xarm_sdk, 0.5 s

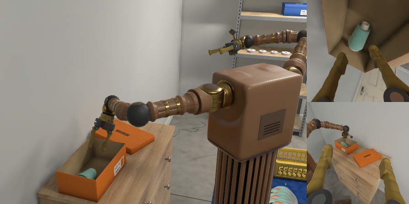R 415 -80 1439, 10 98 -19, 95 -15 -28, 100. L 305 663 1111, -21 48 -85, -19 -87 -45, 48. Camera -924 1060 1882, 80 -45 -40, -49 -87 1
right.set_servo_cartesian([414.7, -79.9, 1439.1, -123.4, -70.1, 25.9])
right.set_gripper_position(850)
left.set_servo_cartesian([305.1, 663.4, 1110.9, -152.2, 15.7, -4.0])
left.set_gripper_position(408)

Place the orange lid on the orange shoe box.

right.set_servo_cartesian([414.8, -79.8, 1439.0, -123.3, -70.1, 25.9])
left.set_servo_cartesian([330.4, 623.8, 1108.7, -157.2, -5.2, 9.3])
left.set_gripper_position(325)
